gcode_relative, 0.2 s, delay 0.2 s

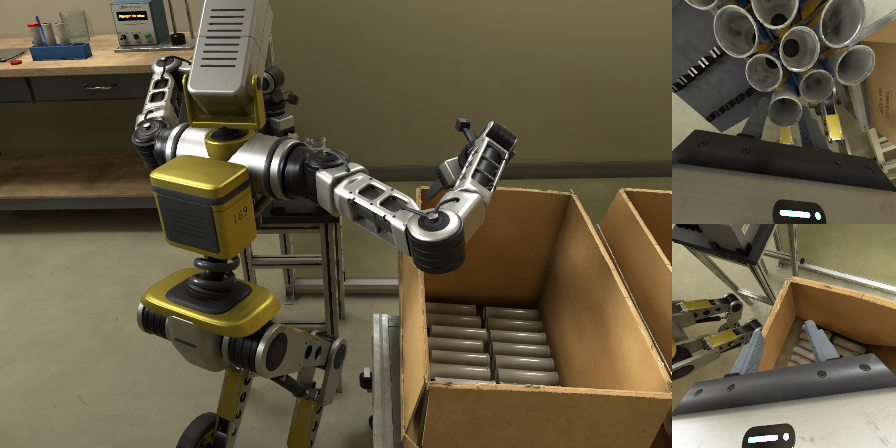R 266 -391 914, 34 55 -76, 85 -53 0, 58. L 338 91 885, 1 -1 -100, -35 -94 0, 41. Base. Camera -796 -694 1483, 75 41 -51, 46 -89 -4

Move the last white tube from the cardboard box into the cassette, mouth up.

T2 G91 G1 X0.3 Y-0.4 Z-4.4 A0.0 B0.0 C0.0 S28.3
